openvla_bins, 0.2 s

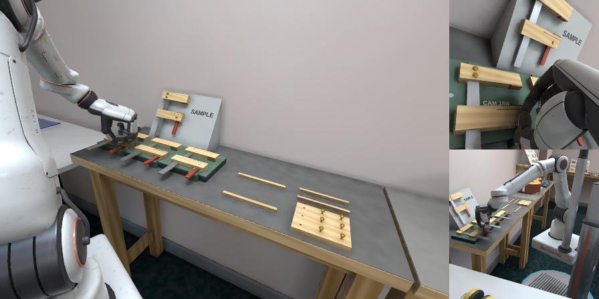R -379 -24 837, 2 88 48, 85 -26 46, 0, tips 24 58 152, 27 74 154, 9 63 90, -14 60 80, -31 59 73. Base. Camera 392, 6 -91 -42

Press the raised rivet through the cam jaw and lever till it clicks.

128 118 125 128 128 128 0 128 128 128 128 128 128 128 129 127 128 128 128 128 128 128 128 128 128
